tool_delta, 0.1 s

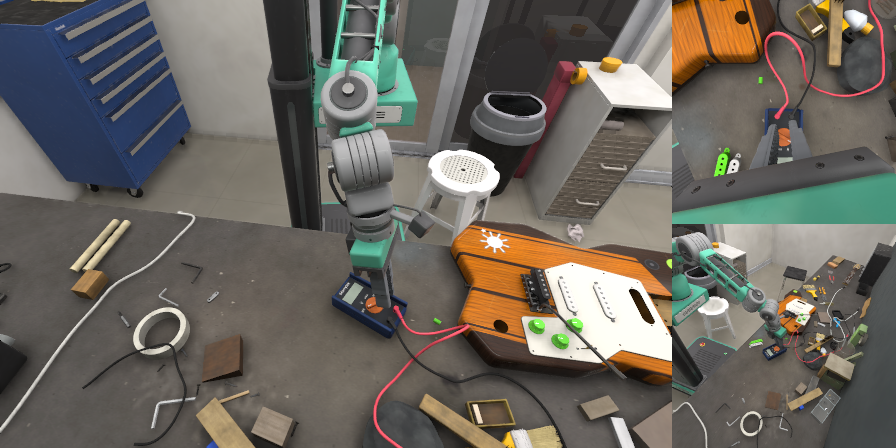R 82 526 313, 19 96 -22, -34 -14 -93, 19. Camera 601, -1 74 68, 100 1 0

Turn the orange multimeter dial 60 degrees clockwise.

R492499501509495463500
